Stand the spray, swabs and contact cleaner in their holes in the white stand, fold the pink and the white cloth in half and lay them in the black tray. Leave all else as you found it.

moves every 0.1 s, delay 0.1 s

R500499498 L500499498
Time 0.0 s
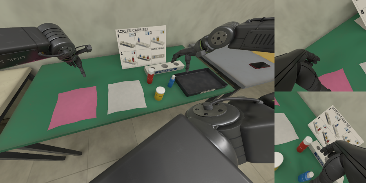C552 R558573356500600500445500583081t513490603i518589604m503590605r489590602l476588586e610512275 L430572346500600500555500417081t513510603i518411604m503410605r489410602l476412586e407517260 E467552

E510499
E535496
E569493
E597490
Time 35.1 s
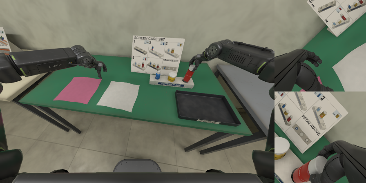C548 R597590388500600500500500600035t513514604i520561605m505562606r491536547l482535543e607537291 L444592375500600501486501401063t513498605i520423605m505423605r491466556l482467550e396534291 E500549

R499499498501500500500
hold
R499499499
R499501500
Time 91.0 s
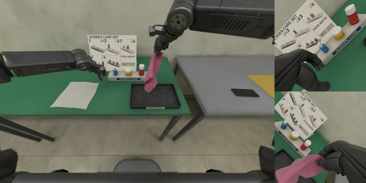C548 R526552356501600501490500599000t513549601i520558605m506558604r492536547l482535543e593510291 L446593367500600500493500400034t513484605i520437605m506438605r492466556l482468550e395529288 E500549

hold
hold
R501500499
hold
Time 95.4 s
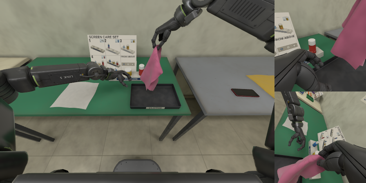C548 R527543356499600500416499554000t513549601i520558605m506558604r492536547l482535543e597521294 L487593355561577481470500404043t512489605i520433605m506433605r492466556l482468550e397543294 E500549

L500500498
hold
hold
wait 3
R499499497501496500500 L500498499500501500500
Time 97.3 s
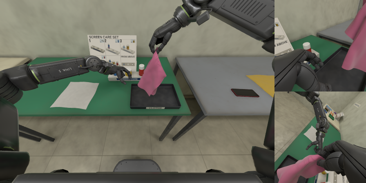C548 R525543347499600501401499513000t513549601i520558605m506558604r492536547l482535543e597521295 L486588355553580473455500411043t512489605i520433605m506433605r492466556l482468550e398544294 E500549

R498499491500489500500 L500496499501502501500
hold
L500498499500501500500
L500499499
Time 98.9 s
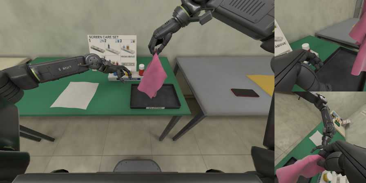C548 R524543345499600500400499501000t513549601i520558605m506558604r492536547l482535543e596521295 L486587355552581472452500412043t512489605i520433605m506433605r492466556l482468550e398544295 E500549

hold
hold
hold
hold
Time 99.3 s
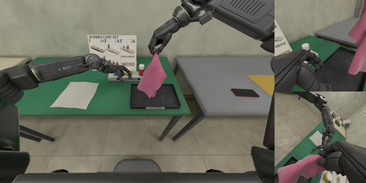C548 R524543345499600500400499501000t513549601i520558605m506558604r492536547l482535543e596521295 L486587355552581472452500412043t512489605i520433605m506433605r492466556l482468550e398544295 E500549

hold
hold
hold
hold
hold
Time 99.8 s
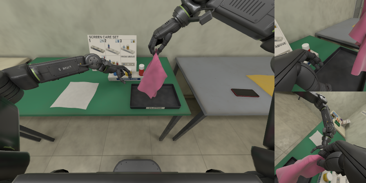C548 R524543345499600500400499501000t513549601i520558605m506558604r492536547l482535543e596521295 L486587355552581472452500412043t512489605i520433605m506433605r492466556l482468550e398544295 E500549

hold
hold
hold
hold
L506499495499499498500
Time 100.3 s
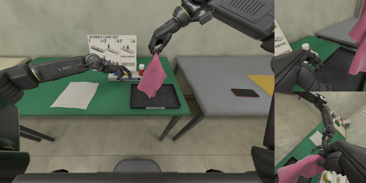C548 R524543345499600500400499501000t513549601i520558605m506558604r492536547l482535543e596521295 L486587355552581472452500412043t512489605i520433605m506433605r492466556l482468550e398544295 E500549

L512498491498498497500
L520497486497497494500
L524496483497497493500e504495503
L527497482497497493500
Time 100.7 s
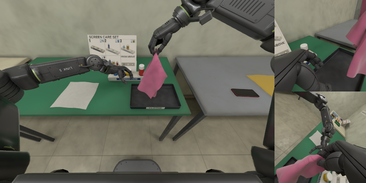C548 R524543345499600500400499501000t513549601i520558605m506558604r492536547l482535543e596521295 L490586353555579472454500411043t512489605i520433605m506433605r492466556l482468550e399544295 E500549

L526498483497498495500
L525501485498498496500
L522502487
L520502488
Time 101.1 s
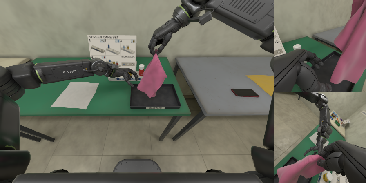C548 R524543345499600500400499501000t513549601i520558605m506558604r492536547l482535543e596521295 L498586348560574471456500410043t512489605i520433605m506433605r492466556l482468550e401542297 E500549

L519502489
L517502490
L515502491
L510501494
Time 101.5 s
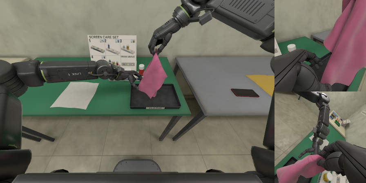C548 R524543345499600500400499501000t513549601i520558605m506558604r492536547l482535543e596521295 L505587344561573471457500410043t512489605i520433605m506433605r492466556l482468550e404539299 E500549

hold
hold
hold
hold
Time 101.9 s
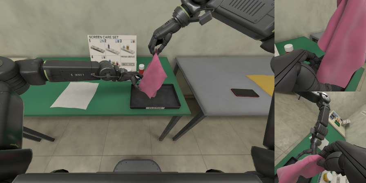C548 R524543345499600500400499501000t513549601i520558605m506558604r492536547l482535543e596521295 L507587343561573471457500410043t512489605i520433605m506433605r492466556l482468550e406538300 E500549

Lt500495500i500505500m499505500
hold
Lt500495500i500505500m500505500
Lt500495500i500505500m500505500
Lt500495500i500505500m500505500
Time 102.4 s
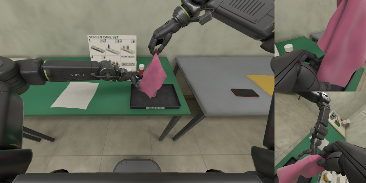C548 R524543345499600500400499501000t513549601i520558605m506558604r492536547l482535543e596521295 L507587343561573471457500410034t513484605i520437605m505438605r492466556l482468550e406538300 E500549

Lt500496500i500505500m500505500
Lt500495500i500505500m500505500
Lt500495500i500505500m500505500
Lt500495500i500505500m500505500
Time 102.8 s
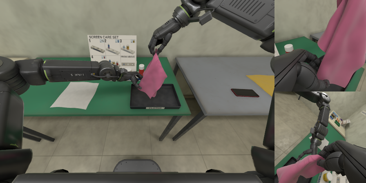C548 R524543345499600500400499501000t513549601i520558605m506558604r492536547l482535543e596521295 L507587343561573471457500410023t513479605i520444605m505444605r492466556l482468550e406538300 E500549

Lt500495500i500505500m500505500
Lt500495500i500505500m500505500
Lt500495500i500505500m500505500
Lt500494500i500505500m500505500
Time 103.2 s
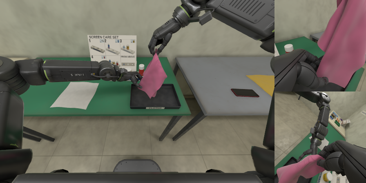C548 R524543345499600500400499501000t513549601i520558605m506558604r492536547l482535543e596521295 L507587343561573471457500410011t513473605i520450605m505450605r492466556l482468550e406538300 E500549

Lt500494500i500505500m500505500
Lt500494500i500506500m500505500
Lt500494500i500506500m500505500
Lt500492499i500507498m500506499
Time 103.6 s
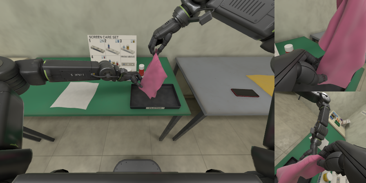C548 R524543345499600500400499501000t513549601i520558605m506558604r492536547l482535543e596521295 L507587343561573471457500410001t513468605i520455606m505455606r492466556l482468550e406538300 E500549

Li499504499m500503499
Lt501486496i498506498m499506497r500500499
Lt501479492i496510496m499509494r500500497l501500498
Lt502475490i496512495m499511494
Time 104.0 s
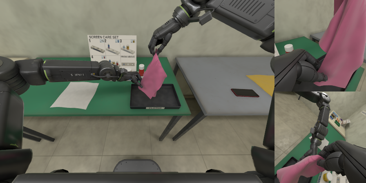C548 R524543345499600500400499501000t513549601i520558605m506558604r492536547l482535543e596521295 L507587343561573471457500410000t513468606i521457606m505457607r492466556l482468550e406538300 E500549

hold
Lr500500498l500500498
Lt501474490m497512494r500500498
Lr500500498l500500498
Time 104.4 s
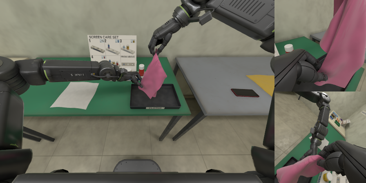C548 R524543345499600500400499501000t513549601i520558605m506558604r492536547l482535543e596521295 L507587343561573471457500410000t514468606i523458606m508457606r492466553l483468547e406538300 E500549

Lr500500498l501499498
Lr500500498
Lr500500498l500499498
Lr500499498
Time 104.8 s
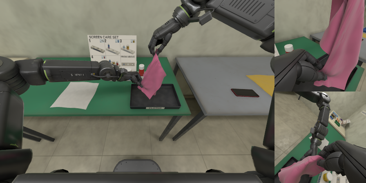C548 R524543345499600500400499501000t513549601i520558605m506558604r492536547l482535543e596521295 L507587343561573471457500410000t513466606i523458605m502459606r492466550l483467545e406538300 E500549

hold
Ll500499499
Lr499499499
hold
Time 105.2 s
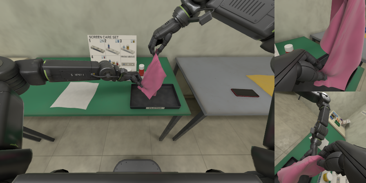C548 R524543345499600500400499501000t513549601i520558605m506558604r492536547l482535543e596521295 L507587343562573471457500410000t513466606i523458605m502459606r492466548l482466543e406538300 E500549

hold
Lr500499499
hold
hold
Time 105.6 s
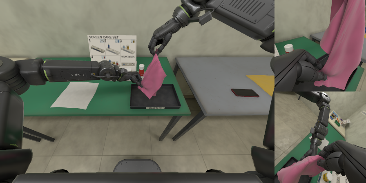C548 R524543345499600500400499501000t513549601i520558605m506558604r492536547l482535543e596521295 L507587343561573471457500410000t513466606i523458605m502459606r491465547l482465543e406538300 E500549

hold
hold
hold
hold
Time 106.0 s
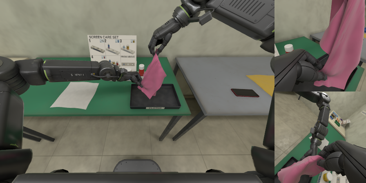C548 R524543345499600500400499501000t513549601i520558605m506558604r492536547l482535543e596521295 L507587343562573471457500410000t513466606i523458605m502459606r492464547l482465543e406538300 E500549

hold
hold
hold
hold
R503500499500503500500 L500500499501499501500e503495501
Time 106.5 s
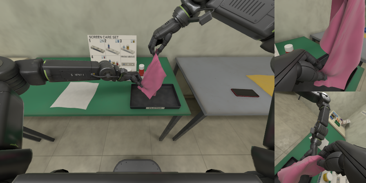C548 R524543345499600500400499501000t513549601i520558605m506558604r492536547l482535543e596521295 L507587343562573471457500410000t513466606i523458605m502459606r492464547l482465543e406538300 E500549

R506502499499506500500 L500499499501499502500e505489501
R510503498499509500500 L501499498502498503500e506486501
R512505498500511500500 L501498498502497504500
R514506498500512500500 L501498498503496505500
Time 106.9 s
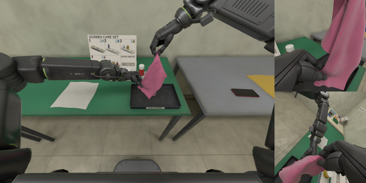C548 R526544345499600500400499508000t513549601i520558605m506558604r492536547l482535543e598521294 L507587343560575473458500409000t513466606i523458605m502459606r492464547l482465543e407535300 E500549

R515507499500514500500 L501498499503496506500
R516508499500515500500 L501498499503496506500
R516509499500516500500 L501498498502495507500
R517511499501517500500 L501497498502495507500e507489501
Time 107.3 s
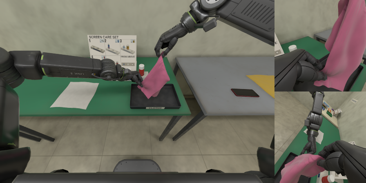C548 R531547345499600500403499524000t513549601i520558605m506558604r492536547l482535543e603522290 L507587343556579478462501407000t513466606i523458605m502459606r492464547l482465543e409531300 E500549

R517512498501518500500 L501497499503494507500
R517513498501519500500 L501497499503495508500
R517514498500519501500 L501497499503494508500
R517515499500520501500 L501497499503494509500
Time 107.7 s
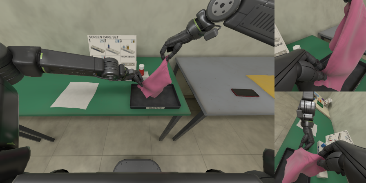C548 R537551345499600501410499544000t513549601i520558605m506558604r492536547l482535543e608523285 L508586344551585483468500405000t513466606i523458605m502459606r492464547l482465543e411527300 E500549

R517516499500521500500e513502484 L500497499503494509500
R517517499500521500500e512502485 L500497499503494509500
R516518499500521500500e510500486 L501497499503494509500
R515519499500521500500e510504488 L501497499502494509500
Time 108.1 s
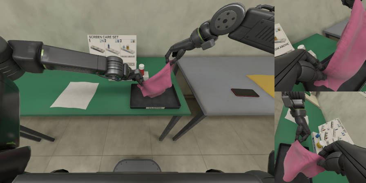C548 R543556345499600501423499564000t513549601i520558605m506558604r492536547l482535543e613524279 L508585344543590489475501403000t513466606i523458605m502459606r492464547l482465543e414524301 E500549

R514519499501522500500e508503489 L501497499502494509500
R513519499501521500500 L500496499502493509500
R513519498501521500500 L500497499502493509500
R511520498500521500500 L500497499502494509500
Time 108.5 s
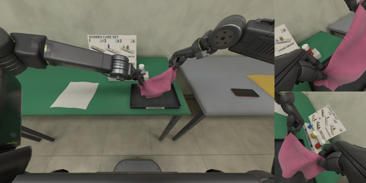C548 R548563345499600502441498581000t513548601i520558605m506558604r492536547l482535543e616525275 L508584344534594494482500402000t513466606i523458605m502460606r492464547l482465543e419520302 E500549

R510520498500521500500 L501497500501494509500
R509520499500520500500 L501497499501494509500
R508519499501519500500 L501497499501494508500
R507519499501518499500 L500498499501495508500
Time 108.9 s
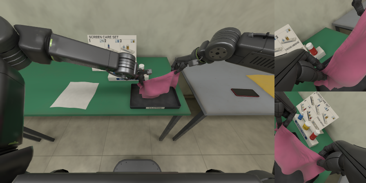C548 R551570345499600502462498593000t513548601i520558605m506558604r492536547l482535543e618527273 L508584344524597498489500401000t513466606i523458605m502460606r492464547l482465543e425517302 E500549

R506519499500517499500 L500498500501495507500
R505518499500516500500 L500498500501495507500
R504517499500515500500e497499505 L500498500501496507500
R503515499501514500500 L500498499500496506500
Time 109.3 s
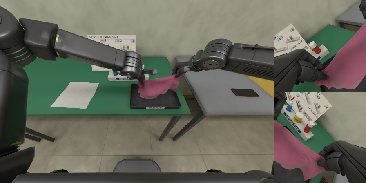C548 R554577345500600502481498598000t513548601i520558605m506558604r492536547l482535543e618528274 L508583345516599500495501400000t513466606i523458605m502460606r492464547l482465543e430514303 E500549

R502513499501513500500 L500498499500496506500
R501511498500511500500 L500498499500497505500
R500509499500509500500 L500499499500497504500
R500506499500506499500
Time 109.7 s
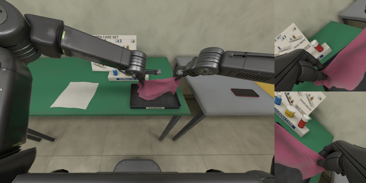C548 R555581345500600503496497600000t513548601i520558605m506558604r492536547l482535543e617528275 L508583345509600500499500400000t513466606i523458605m502460606r492464547l482465543e434512303 E500549

L499499499
hold
hold
hold
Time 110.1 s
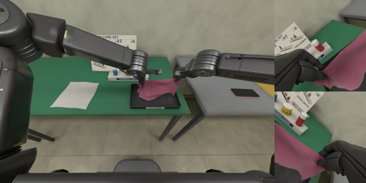C548 R555583345500600503500497600000t513548601i520558605m506558604r492536547l482535543e617529276 L508583345508600500500500400000t513466606i523458605m502460606r492464547l482465543e436512303 E500549

hold
R498499499
L498499500
hold
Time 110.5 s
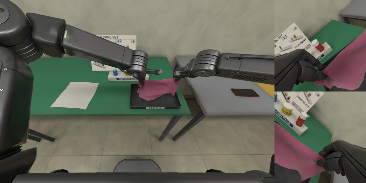C548 R555583345500600503500497600000t513548601i520558605m506558604r492536547l482535543e616529277 L508583345508600500500500400000t513466606i523458605m502460606r492464547l482465543e435512303 E500549

hold
hold
hold
hold
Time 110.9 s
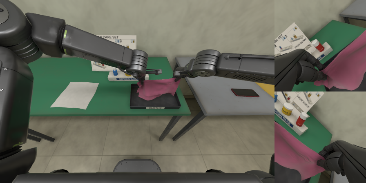C548 R555583345500600503500497600000t513548601i520558605m506558604r492536547l482535543e616528277 L508583345508600500500500400000t513466606i523458605m502460606r492464547l482465543e435512303 E500549

hold
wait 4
R498508496 L498508496501500501500
R498517493500500501500 L498517493501500502500e507503503
R497529490 L498529490502500503500
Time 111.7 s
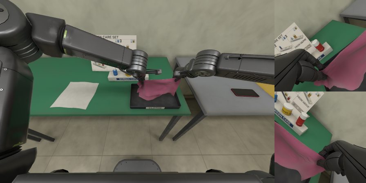C548 R555583345500600503500497600000t513548601i520558605m506558604r492536547l482535543e616529277 L508583345508600501500501400000t513466606i523458605m502460606r492464547l482465543e435512303 E500549

R498535490 L498535490502500504500e509518511
R498538496 L498537496502500503500e505529515
R498536505 L498535505e503533515
R498531516 L499531516e499536514
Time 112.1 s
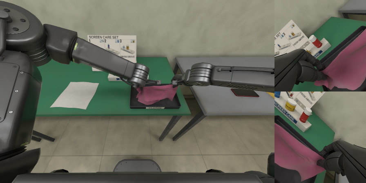C548 R554594342500600503500497600000t513548601i520558605m506558604r492536547l482535543e617533278 L507594343504600503500503400000t513466606i523458605m502460606r492464547l482465543e438517306 E500549

R498526524 L499526524e499535512
R499523528 L499523528e501531510
R499522529 L499521529e502532509
R499521529 L499521529e502533508
